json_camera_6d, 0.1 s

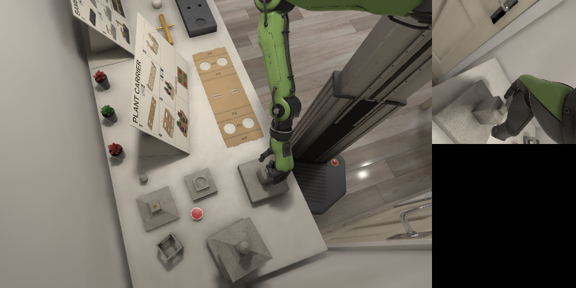R 168 84 847, -40 50 77, 44 84 -31, 45, tips 15 6 124, 15 87 126, 6 43 74, -10 40 66. Base. Camera 931, 3 -38 -93
{"arm": {"position": [0.168, 0.084, 0.847], "rotation": [0.800, -0.212, 0.561, 0.442, 0.840, -0.313], "gripper": 0.045, "thumb": [0.015, 0.006, 0.124], "index": [0.015, 0.087, 0.126], "middle": [0.006, 0.043, 0.074], "ring": [-0.010, 0.040, 0.066]}, "base": [0.000, 0.000, 0.000]}

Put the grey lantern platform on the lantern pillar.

{"arm": {"position": [0.163, 0.078, 0.825], "rotation": [0.797, -0.230, 0.559, 0.427, 0.869, -0.250], "gripper": 0.045, "thumb": [0.015, 0.006, 0.124], "index": [0.015, 0.088, 0.126], "middle": [0.006, 0.043, 0.074], "ring": [-0.010, 0.040, 0.066]}, "base": [0.000, 0.000, 0.000]}
